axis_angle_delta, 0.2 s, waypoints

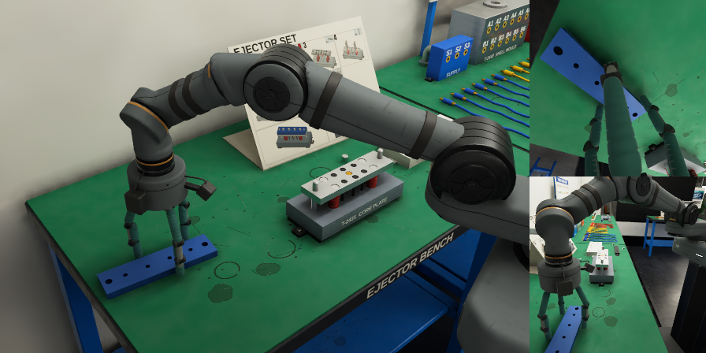R 689 166 18, 0 -1 -100, 92 -39 0, 97. Base. Camera 92 699 722, 47 -68 -56, -82 -57 0

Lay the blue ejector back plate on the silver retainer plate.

position: 0.0 0.1 -0.2; rotation: -0.28 0.68 0.68 0.1; gripper: 7.0
base: 0.0 0.0 0.0
